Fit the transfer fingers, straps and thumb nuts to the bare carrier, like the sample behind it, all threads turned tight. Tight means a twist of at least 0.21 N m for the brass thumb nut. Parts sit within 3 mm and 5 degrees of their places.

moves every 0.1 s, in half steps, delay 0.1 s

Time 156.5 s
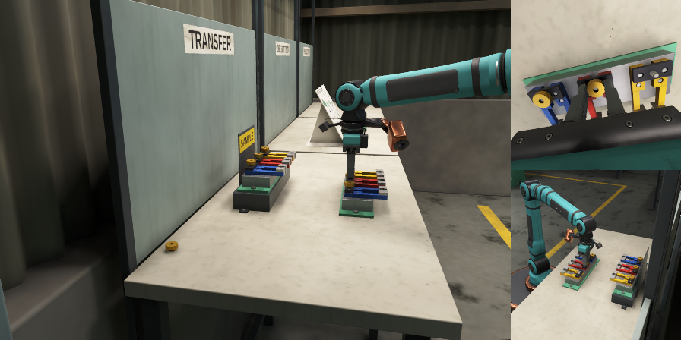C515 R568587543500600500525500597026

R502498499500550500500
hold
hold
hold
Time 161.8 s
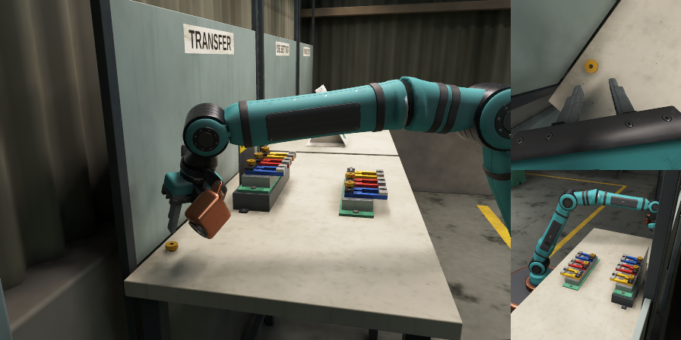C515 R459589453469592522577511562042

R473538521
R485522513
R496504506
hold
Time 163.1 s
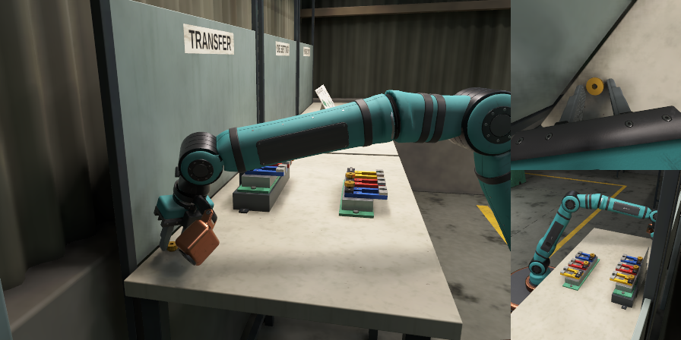C515 R452601458465590524577513562036

hold
R502498499500500500464
hold
hold
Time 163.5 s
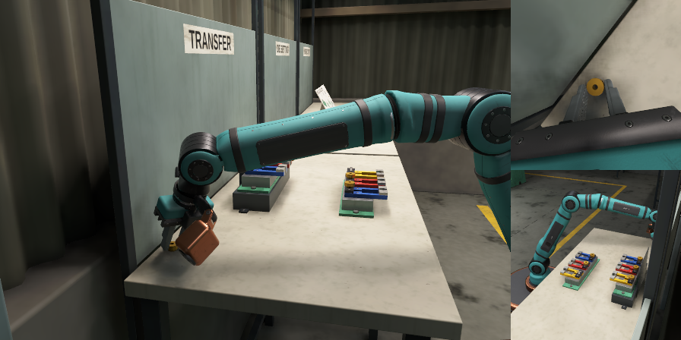C515 R452601458465590524577513562028

R501498497
R501494497
R506490498
R526490502499500498500
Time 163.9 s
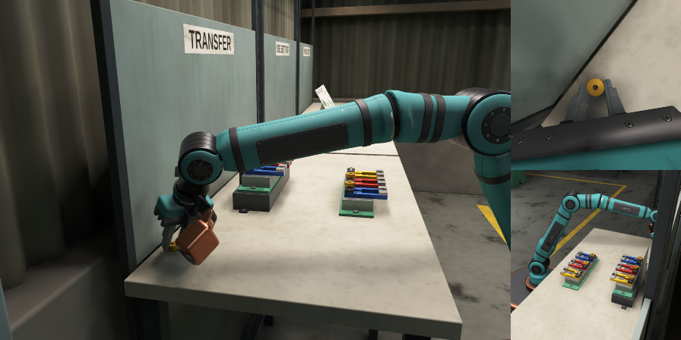C515 R452601458465590524577513562027

R551492507501500497500
R568494509504500494500
R575496509507502489500
R577498510510504486500
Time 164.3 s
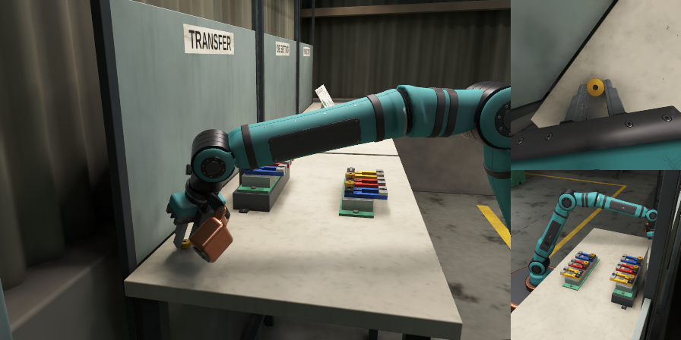C515 R460600459467591525577511563027

R573500510511506484500
R551502508508504487500
R524506503
R507506502
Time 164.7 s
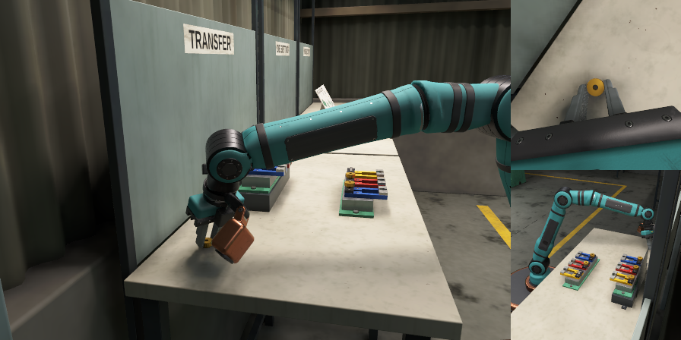C515 R471600461475592531579501561027

R502502499502500499500
hold
hold
hold
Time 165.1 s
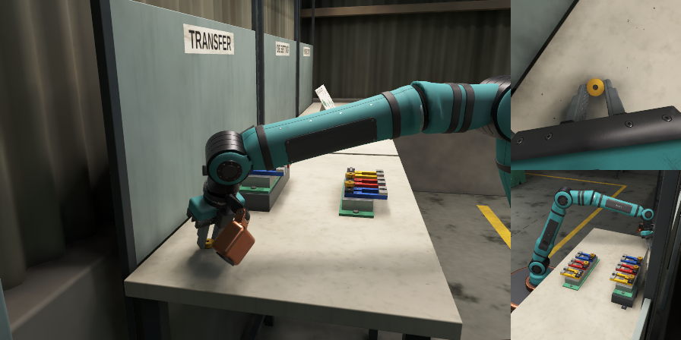C515 R471601461476591532579500561026

R502500499498500501515
hold
hold
hold
hold
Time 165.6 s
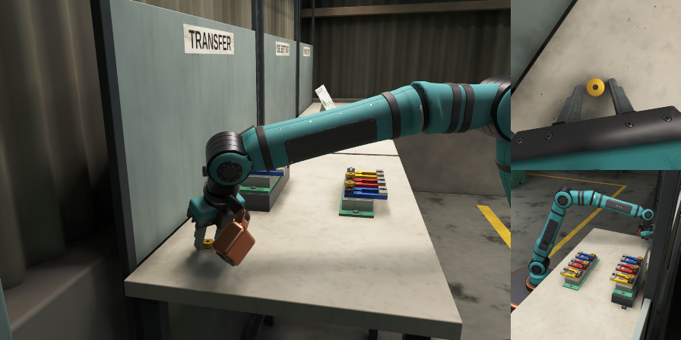C515 R471601461475592532579500561041

hold
R503498501494500496500
R503498501482500485500
R501500502472500478500
R500502500466500473500
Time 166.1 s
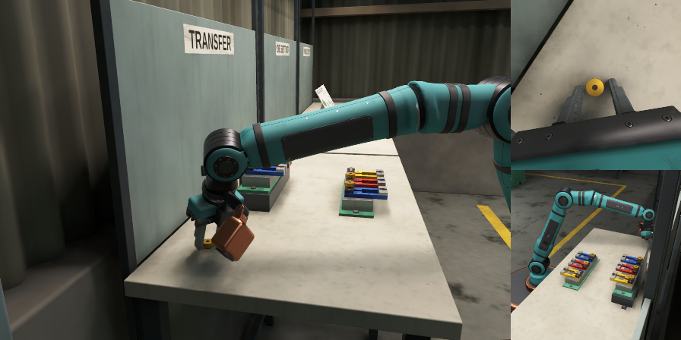C515 R472601461480594526579500561041

R500502500463500472500
R502502499463500472500
R502502499470500478500
R502500499481500487500
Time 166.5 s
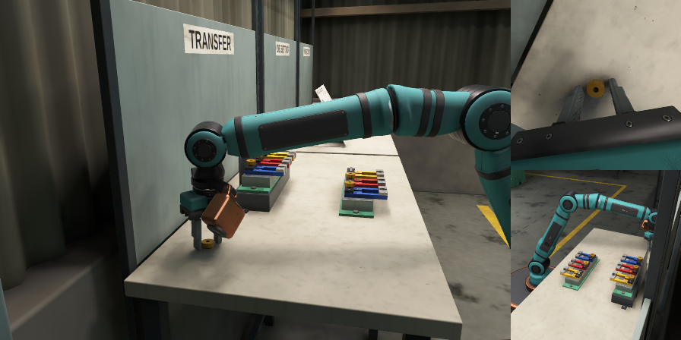C515 R471602461497600505579500561041

hold
hold
hold
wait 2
R502498499502500499460
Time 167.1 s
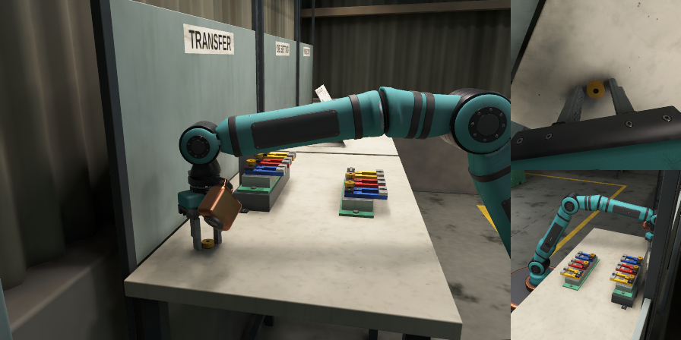C515 R471602461500600499579500561041

hold
hold
hold
R501496497
R501484497
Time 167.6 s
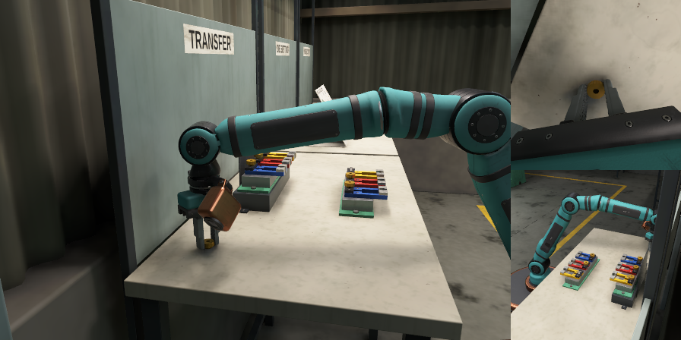C515 R471602461501600500579499561026

R507472502
R530462526
R558460555500502500500
R584462584
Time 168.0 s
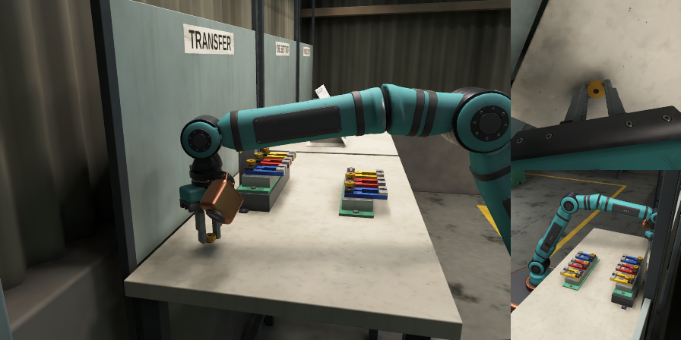C515 R474598464501600500579499561026

R602464599500504500500
R609468607500504500500
R611470609500504500500
R610470609502504499500
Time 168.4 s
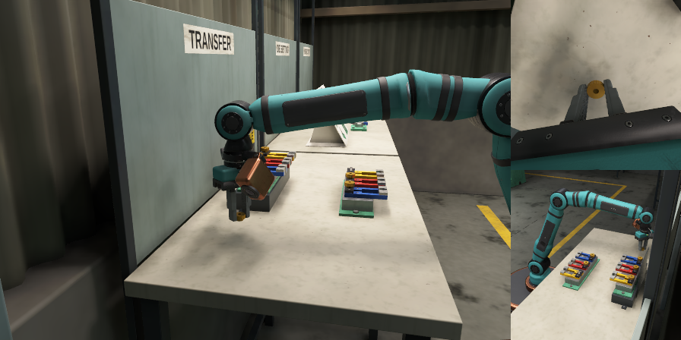C515 R491592481500600499580500559026

R610472609502504499500
R610472609502504499500
R611474609502504499500
R612474611502504499500
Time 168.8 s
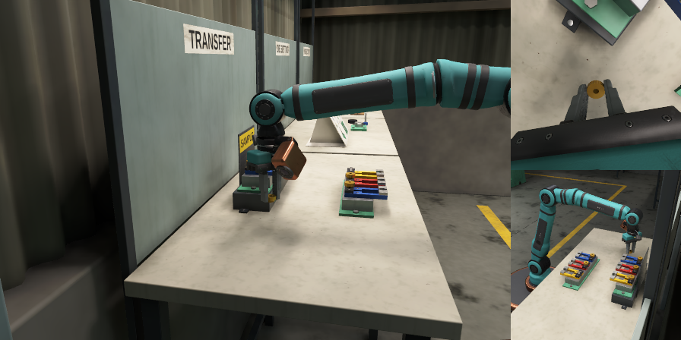C515 R510588501500600499582501558026

R612474611502504499500
R610474611502504499500
R612476611501504497500
R612478611502504499500
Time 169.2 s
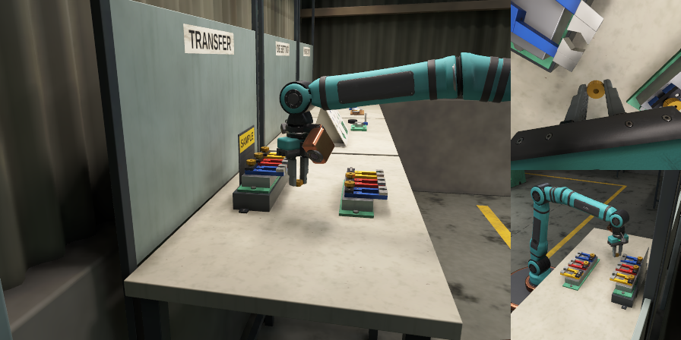C515 R529584520500600499583501556026

R612480611502504499500
R612480611502504499500
R612482611501504497500
R612484611501504497500
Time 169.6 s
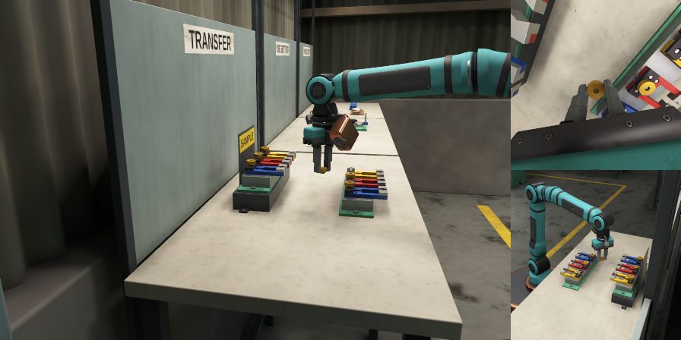C515 R549581540500600499584501554026

R610488611501504497500
R603494603502504499500
R588504589502504499500
R562514560
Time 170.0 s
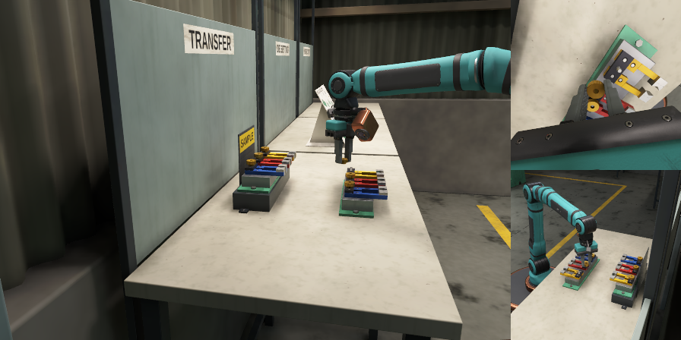C515 R567580559500600499585501552026

R533522531
R512518511
hold
hold
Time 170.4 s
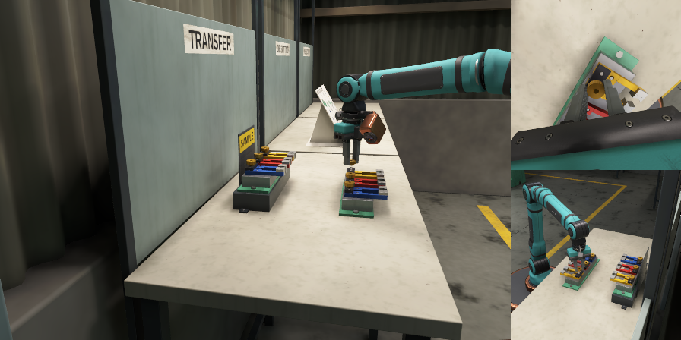C515 R573583565500600500586500551026

R502498499
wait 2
R503500497
R503504497
R503506497
R501508497
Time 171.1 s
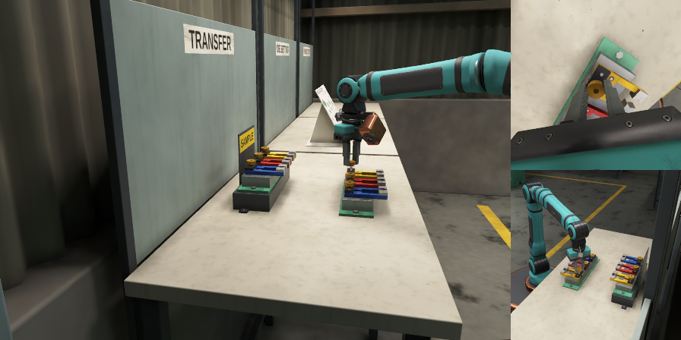C515 R573584565500600500586500551026

R502510499
R502510499
hold
hold
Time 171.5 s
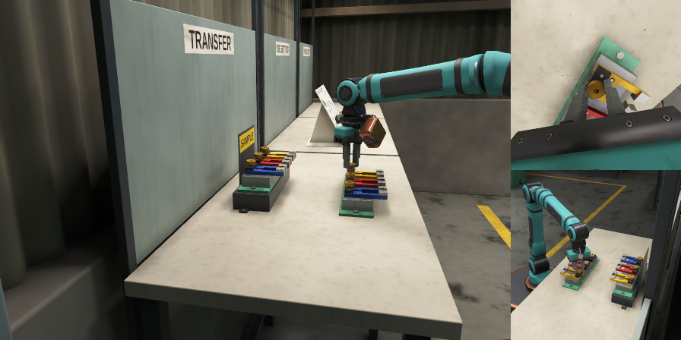C515 R573586565501600500586500551027

R502500499500548500500
R502500499500594500500
R502500499500628500500
R502500499500634500500
